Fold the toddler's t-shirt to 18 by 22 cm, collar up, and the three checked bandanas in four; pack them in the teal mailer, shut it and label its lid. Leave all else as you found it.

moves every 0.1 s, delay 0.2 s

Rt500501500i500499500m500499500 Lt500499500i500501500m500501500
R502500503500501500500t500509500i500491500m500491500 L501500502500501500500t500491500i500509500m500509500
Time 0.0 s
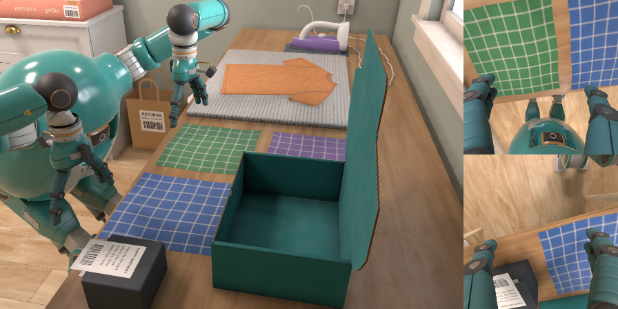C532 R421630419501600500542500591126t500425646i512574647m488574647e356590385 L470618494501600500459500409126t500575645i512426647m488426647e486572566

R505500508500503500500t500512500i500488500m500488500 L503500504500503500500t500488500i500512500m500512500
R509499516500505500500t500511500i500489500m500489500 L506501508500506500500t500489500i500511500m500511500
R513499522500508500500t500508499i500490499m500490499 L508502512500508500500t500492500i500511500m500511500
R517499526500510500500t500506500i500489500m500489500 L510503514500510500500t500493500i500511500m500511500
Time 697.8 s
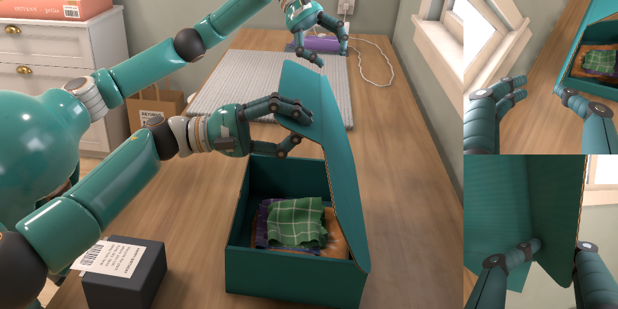C532 R526571388597481485481402503001t500492642i512510645m488510645e433592332 L555574476550559436414545475039t500529645i512472646m488472647e470585531

R502501500t500499500i500501500m500501500
R501499500t500498500i500502500m500502500
R501499500t500496500i500503500m500503500
Rt500495500i500504500m500504500
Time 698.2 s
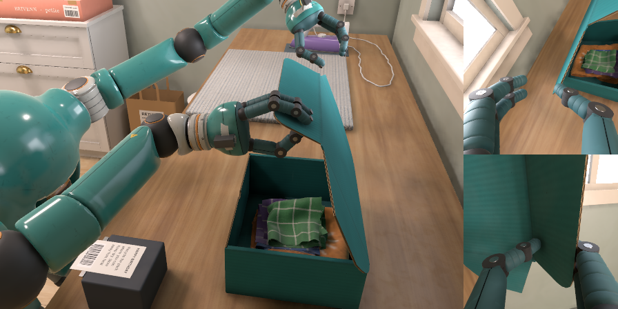C532 R526571388597483485483402503004t500491642i512512645m488512645e433591332 L556575476549559436414545475039t500529645i512472646m488472647e470585531

Rt500483503i500514501m500514501
Rt500471503i500525501m500525501
Rt500466502i500534499m500534499
R501501500t500470501i500540496m500541496
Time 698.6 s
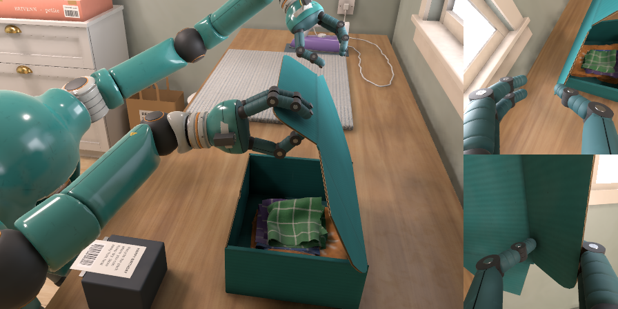C532 R526570388597483485483402503034t500475645i512526647m488526646e433591332 L556575476549559436414545475039t500529645i512472646m488472647e470585531

Rt500474500i500543492m500543493
Rt500483500i500537491m500537491
Rt500487499i500525492m500511499
Rt500493500i500498503m500492505
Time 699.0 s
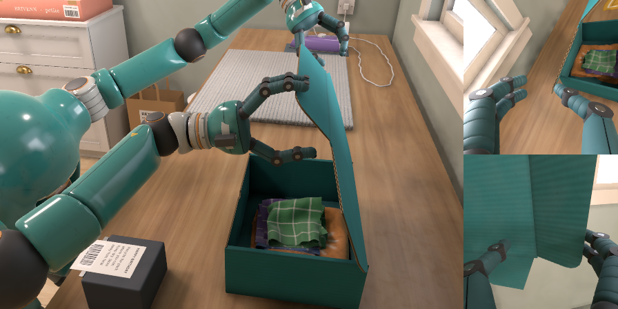C532 R526571388597483485483402503117t500441646i512575641m488575641e433591332 L556575475549559436414545475039t500529645i512472646m488472647e470585531

Rt500497500i500484508m500485507
Ri500481508m500488504
hold
Ri500494502m500497501
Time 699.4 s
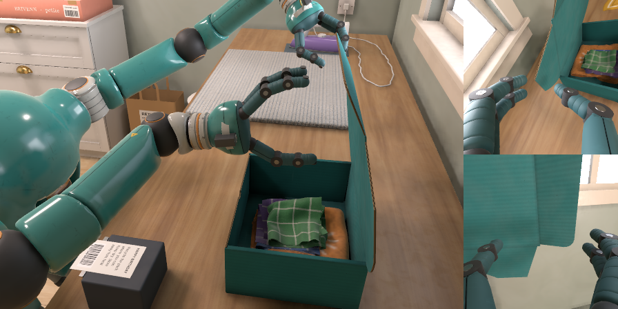C532 R526571388597483485483402503117t500435645i512570645m488567646e433591332 L556575475549559436414545475039t500529645i512472646m488472647e470585531

hold
hold
Ri500499500
hold
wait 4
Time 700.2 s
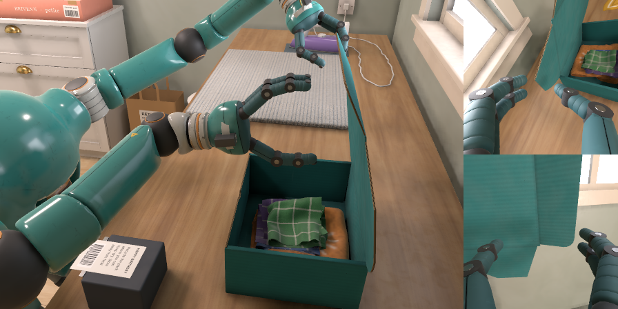C532 R526570388597483485483402503112t500435646i512564647m488564647e433591332 L556575475549559436414545475039t500529645i512472646m488472647e470585531

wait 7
R501498502
R502495506500500501500
R504492509
R506490511500500502500
R508490512
R509490513500500502500e507489515
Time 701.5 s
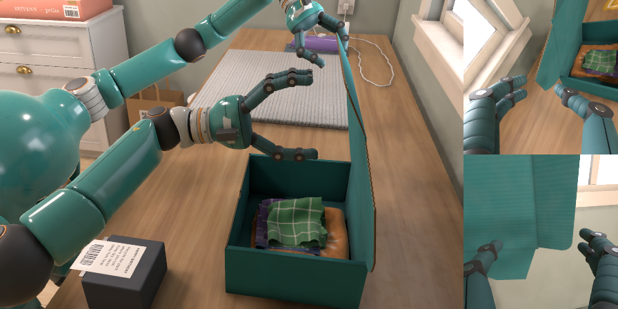C532 R528568391597484485484401503112t500435646i512564647m488564647e435589335 L556575476549559436414545475039t500529645i512472646m488472647e470585531

R510491512
R510492511500500502500
R511495510
R512497510501500502500
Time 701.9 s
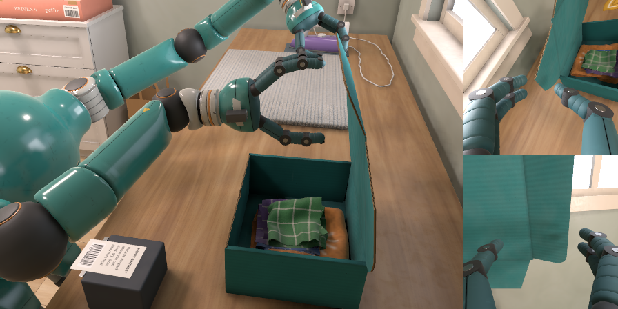C532 R532564396598486484487401503112t500435646i512564647m488564647e438586341 L556575476549559436414545475039t500529645i512472646m488472647e470585531

R513498509
R514498508500500501500
R515499506500500502500
R515499505
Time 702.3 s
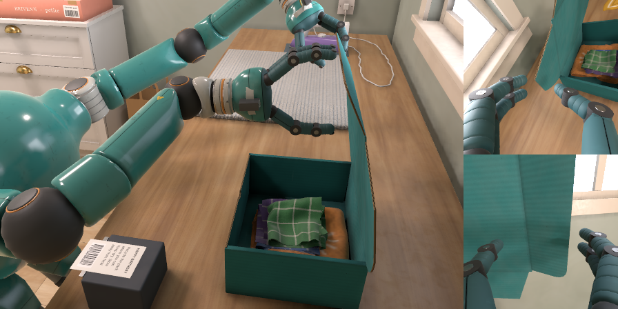C532 R537563400598489484489401502112t500435646i512564647m488564647e442586347 L556575476549559436414545475039t500529645i512472646m488472647e470585531

R512500504500500501500
R508500503500500501500
R504500501
hold
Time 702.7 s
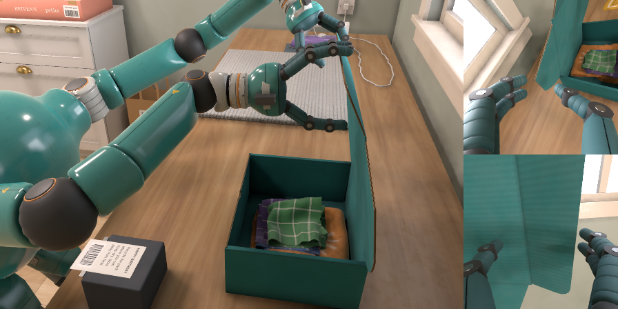C532 R543562402598491484491400502112t500435646i512564647m488564647e444586352 L556575476549559436414545475039t500529645i512472646m488472647e470585531

hold
R500502500
R500504500
R500506499
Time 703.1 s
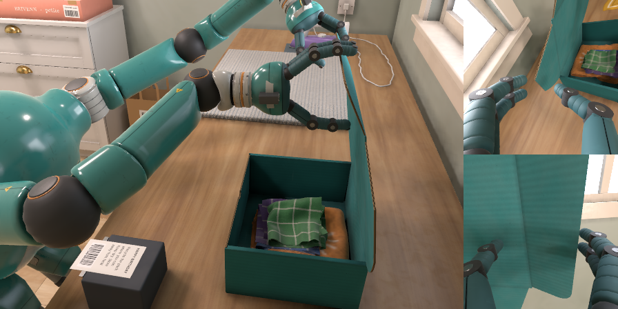C532 R543562402598492484492400502112t500435646i512564647m488564647e444586352 L556575475549559436414545475039t500529645i512472646m488472647e470585531

R500506499
R498506500e499500498
R496505501500500499500e499499498
R493505501
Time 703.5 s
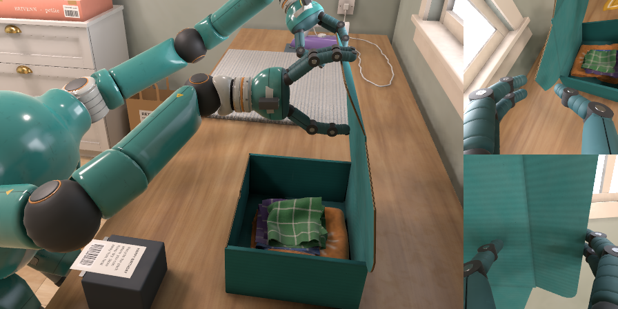C532 R543565402598491484492400502113t500435646i512564646m488565647e444587351 L556575475549559436414545475039t500529645i512472646m488472647e470585531

R492506501500500499500m500499500
R492506501
R493507501500500499500i500498501m500498500
R494508501499500498500i500497501m500497501
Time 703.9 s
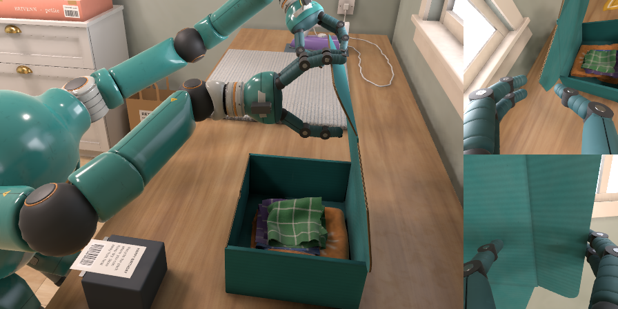C532 R540566403598490484490401502114t500435646i512566646m488566646e444587349 L556575476549559436414545475039t500529645i512472646m488472647e470585531

R495509501499500497500i500496501m500496501
R495510501500500497500
R496511501500500498500i500494501m500495501
R497511500499500498500m500494501
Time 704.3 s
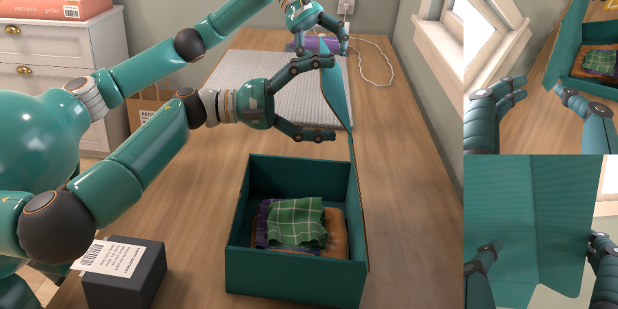C532 R537569403598485485485401502115t500435646i512567646m488567646e443590348 L555575476549559436414545475039t500529645i512472646m488472647e470585531

R498512500i500493502m500493502
R498513500500501499500i500493502m500493502
R498513500500501499500i500492502m500492502e501504500
R500514500499500499500e501505499
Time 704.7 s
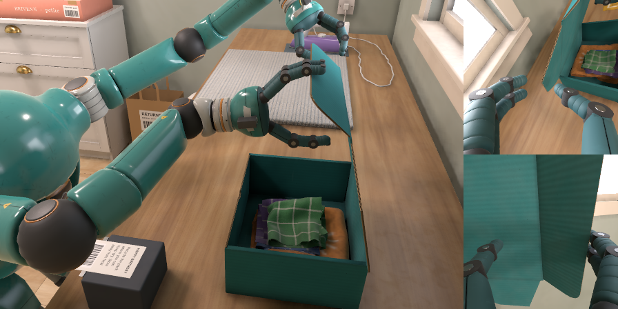C532 R534572404597482484482402503115t500435645i512567646m488567646e444592347 L555575476550559436414545475039t500529645i512472646m488472647e470585531

R500513500499500499500i500491502m500491502e500506497
R500514500500500499500i500491503e501506499
R501513500500500499500i500491503m500491503
R502511499
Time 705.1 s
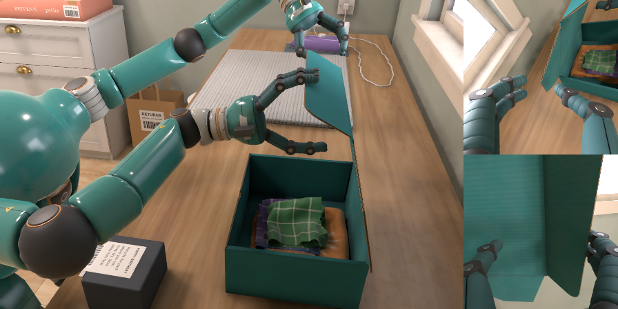C532 R533575404596479484479402503113t500435645i512565646m488565646e444594346 L555575476549559436414545475039t500529645i512472646m488472647e470585531

R502508499500500500500i500492502
R502506500
Ri500494501m500495501
Ri500495501
